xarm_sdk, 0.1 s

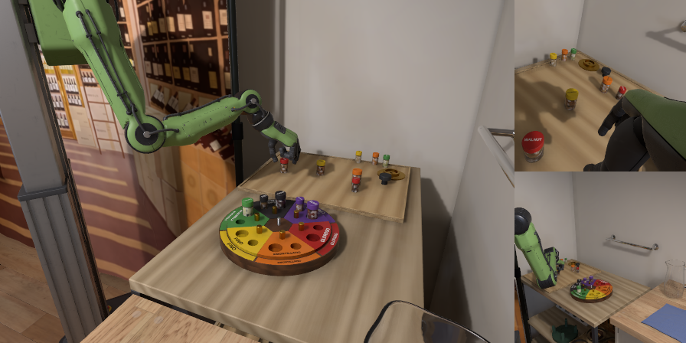R 548 -258 91, 14 22 -96, 78 -63 -3, 28, tips 16 18 124, 15 77 126, 7 44 74, -10 40 66. Base. Camera 52 -1063 444, 41 83 -38, 89 -45 -2
arm.set_servo_cartesian([547.5, -258.4, 91.1, -178.4, -15.1, 50.4])
arm.set_gripper_position(244)
arm.move_thumb(15.6, 17.6, 124.4)
arm.move_index(15.3, 76.6, 125.9)
arm.move_middle(6.6, 43.6, 74.0)
arm.move_ring(-9.7, 40.4, 65.8)
base.move(0.0, 0.0, 0.0)

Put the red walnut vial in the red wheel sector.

arm.set_servo_cartesian([571.5, -219.4, 84.9, -179.4, -14.6, 59.2])
arm.move_thumb(15.6, 17.7, 124.4)
arm.move_index(15.3, 76.6, 125.8)
arm.move_middle(6.6, 43.7, 74.1)
arm.move_ring(-9.8, 40.4, 65.9)
